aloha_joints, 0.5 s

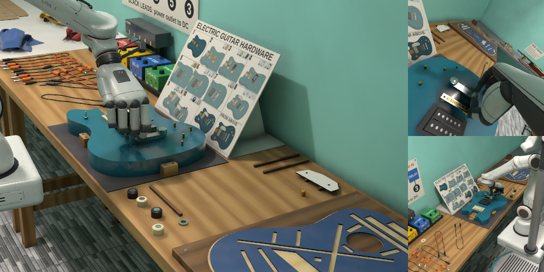R joints -2 -12 138 -66 72 93, 416 -129 861, 0 -4 -100, 10 -99 4, 8, tips 25 45 155, 25 88 157, 9 61 105, -14 57 93, -31 55 84. Torso joints 381. Base. Camera -66 -1515 1520, 40 82 -41, 90 -43 2
[-0.040, -0.207, 2.405, -1.160, 1.257, 1.617, 0.06, 0.025, 0.045, 0.155, 0.025, 0.088, 0.157, 0.009, 0.061, 0.105, -0.014, 0.057, 0.093, -0.031, 0.055, 0.084, 0.381, 0.000, 0.000, 0.000]

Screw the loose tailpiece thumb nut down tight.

[-0.040, -0.207, 2.404, -1.160, 1.257, 1.618, 0.00, 0.028, 0.071, 0.142, 0.030, 0.062, 0.143, 0.009, 0.062, 0.097, -0.014, 0.057, 0.087, -0.029, 0.057, 0.078, 0.381, 0.000, 0.000, 0.000]
